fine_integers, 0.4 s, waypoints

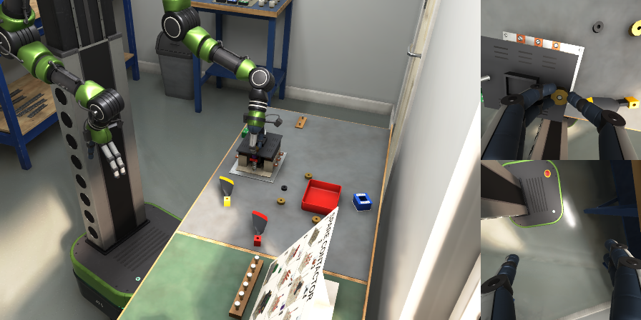R 175 -201 889, 4 -1 -100, 100 -5 4, 126, tips 0 -75 146, 12 74 147, -12 74 147. L 469 199 859, -3 6 -100, 39 -92 -7, 15, tips 0 17 144, 12 -15 146, -12 -15 146. Base. Camera 1186 -874 1732, -48 66 -58, 80 60 2
17529,-20093,88859,22496,21359,319,12610,0,-7487,14558,1152,7367,14672,-1151,7368,14672,46941,19928,85929,-30166,-6093,314,1500,0,1701,14364,1151,-1520,14570,-1152,-1497,14572,0,0,0

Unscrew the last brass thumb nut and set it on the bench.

17555,-20106,88853,22489,21353,331,12610,0,-7483,14560,1152,7361,14675,-1151,7361,14675,47053,19951,85989,-24902,-18382,417,28,0,302,13863,1152,-322,14171,-1151,-289,14170,6,-1,2
